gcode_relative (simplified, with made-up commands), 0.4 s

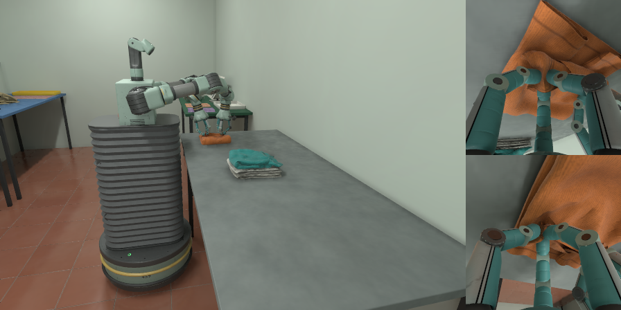R 493 104 40, -12 0 -99, -99 -2 12, 4, tips 0 -12 144, 7 4 143, -8 4 143. L 395 102 40, 27 -13 -95, 47 88 1, 4, tips 0 12 143, 10 -5 143, -8 -3 142. Base. Camera 156 -1557 473, 23 92 -32, 97 -23 2

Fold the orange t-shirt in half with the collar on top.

T1 G91 G1 X1.9 Y2.4 Z0.8 A0.0 B0.0 C0.0 S0.0
T1 M100 (thumb) 0.0 -5.9 5.5
T1 M100 (index) 7.9 4.3 7.4
T1 M100 (middle) -7.5 4.4 8.0
T2 G91 G1 X-1.4 Y0.7 Z0.8 A0.0 B0.0 C0.0 S0.0
T2 M100 (thumb) 0.0 4.0 3.4
T2 M100 (index) 4.2 -2.7 5.1
T2 M100 (middle) -4.3 -2.1 4.5
